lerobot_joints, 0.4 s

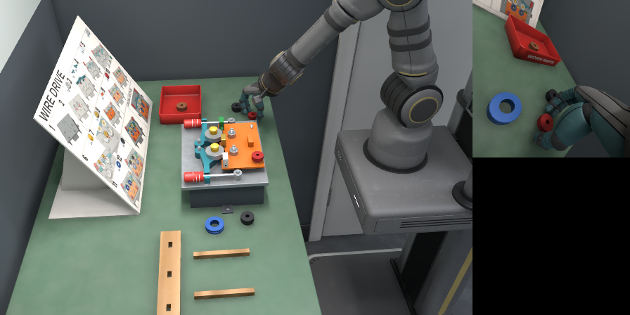R joints -9 10 -33 137 -76 17 108, 379 -197 837, 0 -1 -100, 50 -86 1, 36, tips 13 15 104, 20 64 105, 5 63 105. Torso joints 484. Base. Camera 507 832 1583, -6 -75 -66, -100 8 0
{"j1.pos": -8.9, "j2.pos": 10.1, "j3.pos": -33.2, "j4.pos": 136.6, "j5.pos": -75.8, "j6.pos": 16.7, "j7.pos": 108.0, "grip.pos": 44, "thumb_x.pos": 12.7, "thumb_y.pos": 15.1, "thumb_z.pos": 104.2, "index_x.pos": 19.7, "index_y.pos": 63.6, "index_z.pos": 105.4, "middle_x.pos": 5.4, "middle_y.pos": 63.0, "middle_z.pos": 105.0, "t1.pos": 484.4, "forward.pos": 0.0, "left.pos": 0.0, "turn_left.pos": 0.0}

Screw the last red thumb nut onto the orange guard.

{"j1.pos": -9.1, "j2.pos": 10.6, "j3.pos": -33.5, "j4.pos": 136.7, "j5.pos": -77.1, "j6.pos": 16.3, "j7.pos": 109.6, "grip.pos": 43, "thumb_x.pos": 12.8, "thumb_y.pos": 17.6, "thumb_z.pos": 104.2, "index_x.pos": 19.7, "index_y.pos": 61.1, "index_z.pos": 105.3, "middle_x.pos": 5.4, "middle_y.pos": 60.5, "middle_z.pos": 105.0, "t1.pos": 484.4, "forward.pos": 0.0, "left.pos": 0.1, "turn_left.pos": 0.0}
